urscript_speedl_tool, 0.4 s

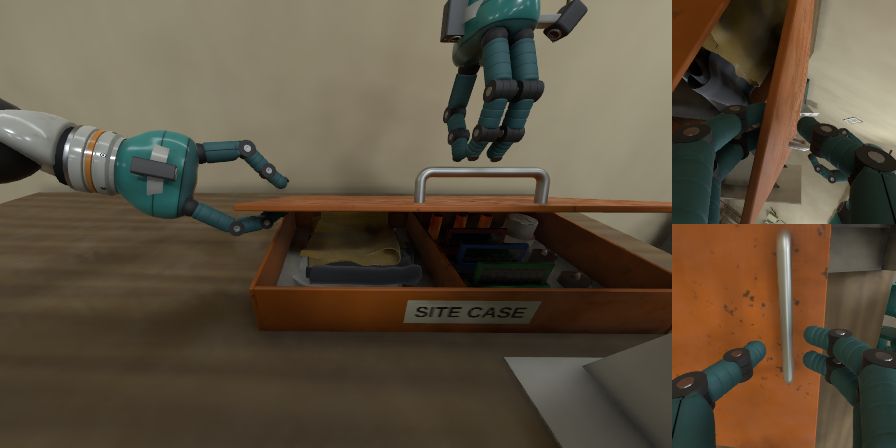R 152 43 266, -1 97 -23, 0 -23 -97, 31, tips 0 -24 145, 12 24 147, -12 23 146. L -81 106 277, 85 35 38, 15 -87 47, 21, tips 0 20 146, 12 -19 146, -12 -19 147. Base. Head 0 28. Camera 270, 0 47 88, 100 0 0

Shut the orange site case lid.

speedl(in_tool([-0.001, -0.004, 0.070, 0.00, 0.00, 0.00]), a=5) # right
rq_move(192) # right
set_thumb([0.000, 0.000, 0.000]) # right
set_index([0.000, 0.000, 0.000]) # right
set_middle([0.000, 0.000, 0.000]) # right
speedl(in_tool([0.000, 0.000, 0.000, 0.00, 0.00, 0.00]), a=5) # left
rq_move(242) # left
set_thumb([0.000, 0.000, 0.000]) # left
set_index([0.000, 0.000, 0.000]) # left
set_middle([0.000, 0.000, 0.000]) # left
set_base([0.000, 0.000, 0.000])
set_head([0.00, 0.00])
